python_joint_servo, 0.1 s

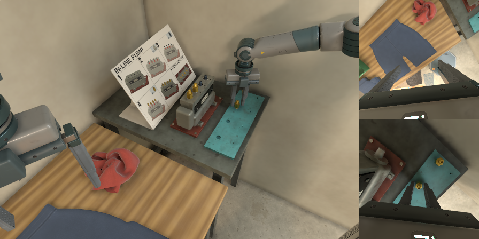R joints 90 33 -109 75 -85 71 -108, 709 -253 39, -1 0 -100, -50 -86 0, 33. L joints -2 122 17 118 125 -87 33, 411 437 394, 0 0 -100, 0 -100 0, 128. Torso joints 743. Base. Camera 150 325 752, 62 -31 -72, -50 -87 -5
right.servo_j([1.566, 0.569, -1.906, 1.316, -1.482, 1.242, -1.882])
right.gripper.move(0.033)
left.servo_j([-0.029, 2.134, 0.303, 2.064, 2.186, -1.514, 0.574])
left.gripper.move(0.128)
torso.move(0.743)
base.move(0.000, 0.000, 0.000)

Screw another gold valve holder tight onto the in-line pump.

right.servo_j([1.561, 0.567, -1.908, 1.313, -1.486, 1.235, -1.882])
